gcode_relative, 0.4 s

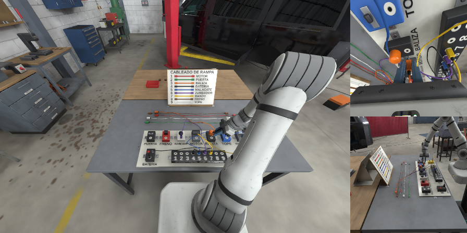R 454 -111 939, 9 54 -84, -98 17 1, 13. Base. Head 0 46. Camera 4 150 1561, 70 0 -72, 0 -100 0

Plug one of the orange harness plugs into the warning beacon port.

G91 G1 X0.9 Y-0.6 Z-26.4 A0.0 B0.0 C0.0 S0.0
